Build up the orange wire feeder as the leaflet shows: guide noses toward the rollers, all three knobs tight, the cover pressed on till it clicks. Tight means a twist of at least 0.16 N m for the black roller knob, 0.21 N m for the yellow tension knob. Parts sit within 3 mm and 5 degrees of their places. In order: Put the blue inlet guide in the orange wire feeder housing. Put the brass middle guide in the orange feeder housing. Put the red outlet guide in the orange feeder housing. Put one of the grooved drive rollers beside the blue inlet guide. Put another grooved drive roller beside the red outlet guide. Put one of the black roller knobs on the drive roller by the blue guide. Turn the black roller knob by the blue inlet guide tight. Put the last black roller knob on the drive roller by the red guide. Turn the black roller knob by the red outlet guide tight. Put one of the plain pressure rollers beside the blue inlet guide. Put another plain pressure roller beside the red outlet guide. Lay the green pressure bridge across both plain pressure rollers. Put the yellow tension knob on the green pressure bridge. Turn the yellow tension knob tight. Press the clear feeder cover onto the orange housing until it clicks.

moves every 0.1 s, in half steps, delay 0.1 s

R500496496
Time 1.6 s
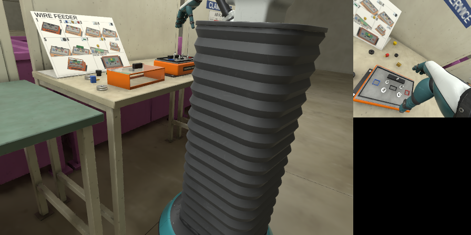C523 R511501564500600500432500573096t515488623i521606624m504606625r487607622l472604602e581508528

B496500500
B485500500
B471500500
R507492489 B459500500
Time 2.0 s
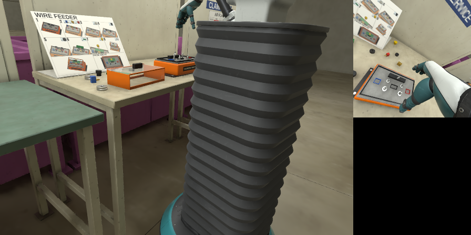C523 R515502560500600499432501573096t515488623i521606624m504606625r487607622l472604602e586508523

B449500500
B442500500
B439500500
B442500499
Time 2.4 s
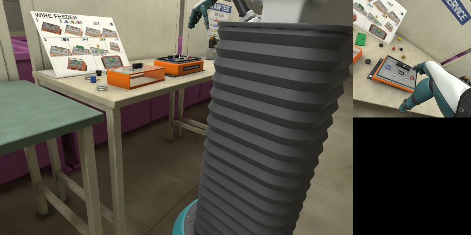C523 R533501541500600500432500573096t515488623i521606624m504606625r487607622l472604602e602508506

B446500499
B455500500
B466500500
B481500500
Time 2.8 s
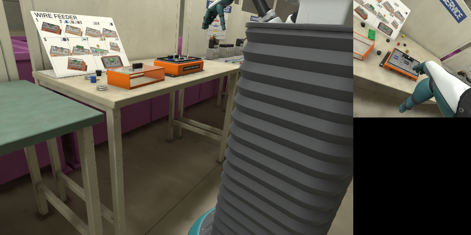C523 R547500525500600500432500574096t515488623i521606624m504606625r487607622l472604602e615508491

hold
hold
hold
hold
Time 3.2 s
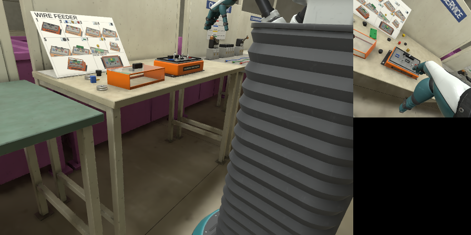C523 R546501527500600500432500574096t515488623i521606624m504606625r487607622l472604602e616508490

hold
hold
hold
hold
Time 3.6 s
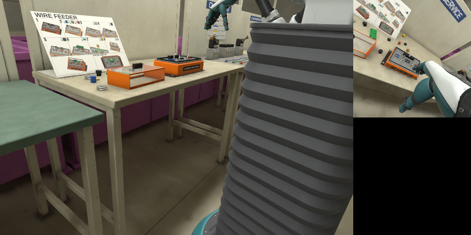C523 R547501526500600500432500574096t515488623i521606624m504606625r487607622l472604602e617508490

hold
hold
R484510499491500511500
R470524497482500523500
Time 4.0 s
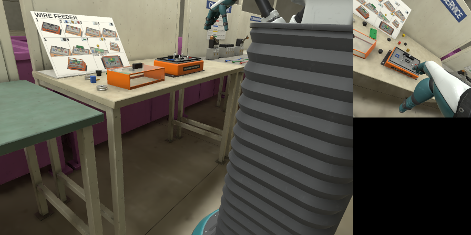C523 R544503526495600496432500573096t515488623i521606624m504606625r487607622l472604602e617508490

R466530501475502528500
R470528503473506530500
R474522504471508530500
R478518504472510528500
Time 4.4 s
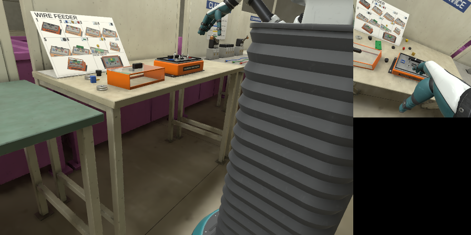C523 R537508526474594477435501576096t515488623i521606624m504606625r487607622l472604602e623509490

R481512506474512528500
R483510507474512528500
R485506507474514526500
R487502511474514526500
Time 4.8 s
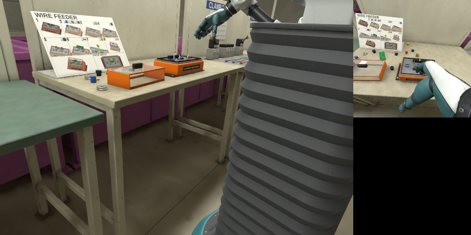C523 R533510528455581463442505581096t515488623i521606624m504606625r487607622l472604602e628509490

R489500513474516526500
R493500515472516524500
R494496518474516524500
R494494520474518524500
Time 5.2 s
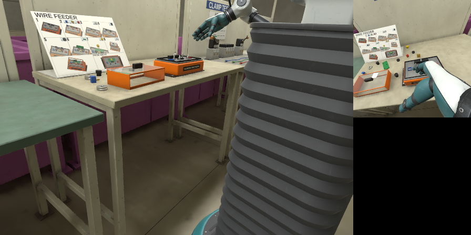C523 R531510532437564455450511586096t515488623i521606624m504606625r487607622l472604602e632509489

R496492520474520524500
R498490522474520524500
R500490524474518524500
R502490526474520524500
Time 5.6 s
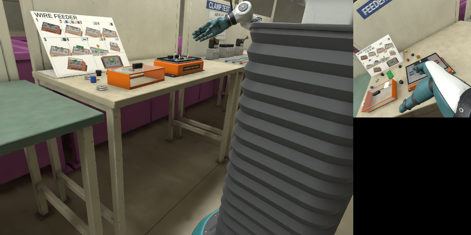C523 R530507537422543454459521589096t515488623i521606624m504606625r487607622l472604602e635509489

R502488528474520524500
R504486528476520524500
R504486528476520524500
R505486531474520524500
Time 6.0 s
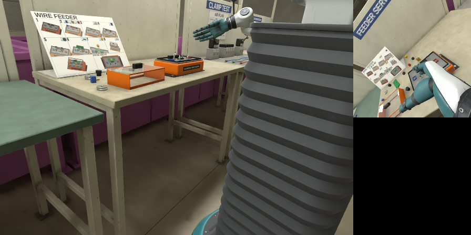C523 R531505543412523460467530590096t515488623i521606624m504606625r487607622l472604602e636510488

R507486531474520524500
R509486531476520524500
R509486531476520524500
R509486531476520524500
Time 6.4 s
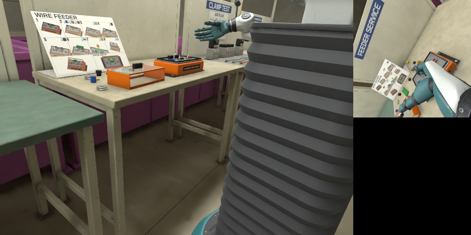C523 R532502551405501470473541587096t515488623i521606624m504606625r487607622l472604602e637511486

R511486533474520524500
R511486533474520524500
R511484531476520524500
R514486529476520526500
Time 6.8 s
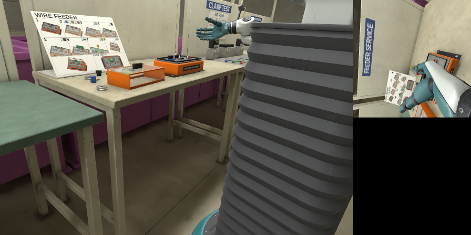C523 R535498559403480486477552582096t515488623i521606624m504606625r487607622l472604602e636511485

R514486527476520526500
R514486527476518526500
R512486525476518526500
R512486525476518526500
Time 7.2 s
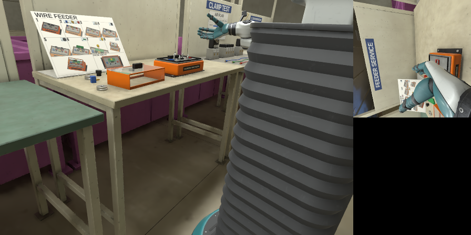C523 R538495566409459506477563574096t515488623i521606624m504606625r487607622l472604602e635513483

R512488523475516528500
R512488523475516528500
R512488521475516528500
R510486519475516528500
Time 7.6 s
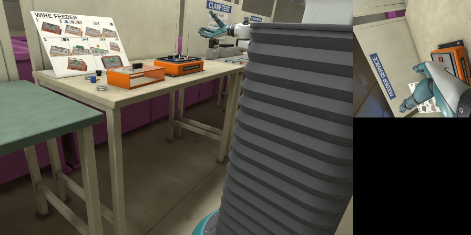C523 R541493572419446522472570566096t515488623i521606624m504606625r487607622l472604602e632514481

R509486517475514528500
R509486515477514528500
R509488513477514528500
R507488511475512530500
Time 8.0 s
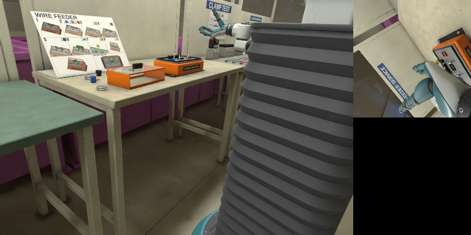C523 R544491577436436542462574556096t515488623i521606624m504606625r487607622l472604602e628516479

R505486510475512530500
R505488510475512530500
R505488508477510528500
R503490506477510530500
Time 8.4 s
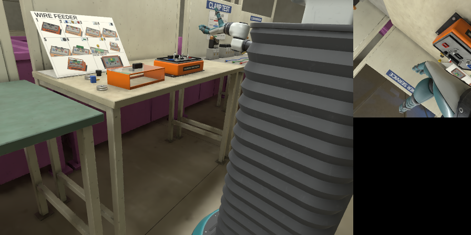C523 R546489580454432557450573546096t515488623i521606624m504606625r487607622l472604602e623516477

R501490506477510530500
R502490504475508530500
R502490504477508530500
R502490504477508528500
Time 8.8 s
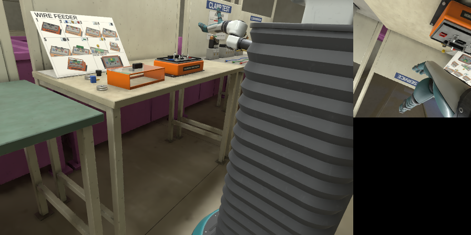C523 R547488583472436571437568537096t515488623i521606624m504606625r487607622l472604602e618517475

R500492502477508528500
R500494502475506528500
R498496500475506528500
R496494500478506526500
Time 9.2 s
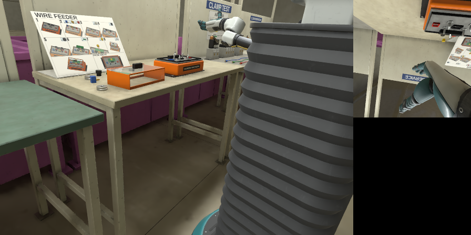C523 R548488584486443581427561530096t515488623i521606624m504606625r487607622l472604602e612517473

R496496500478506526500
R496496502478506526500
R496500500476504526500
R494500499476504526500
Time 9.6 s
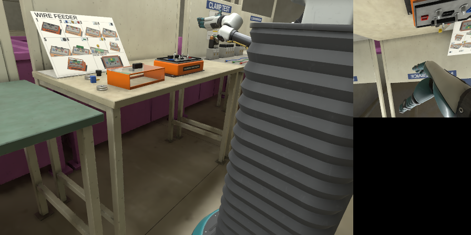C523 R547489585500458591416550523096t515488623i521606624m504606625r487607622l472604602e607516472

R494502497478504524500
R492502497478504524500
R494504499476504524500
R492504499476504522500
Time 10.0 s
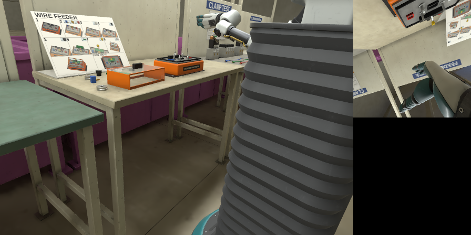C523 R546491586509475596409538518096t515488623i521606624m504606625r487607622l472604602e604515471

R492506497476502522500
R490506495478502522500
R490508495478502520500
R490508495478502518500
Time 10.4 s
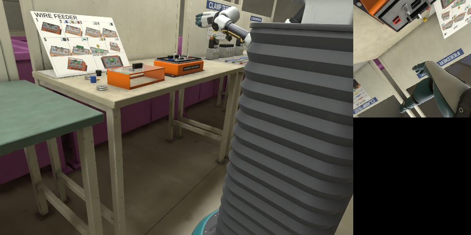C523 R545494585513493599405526514096t515488623i521606624m504606625r487607622l472604602e601514472

R494504495485502511500
hold
hold
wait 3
R500492496
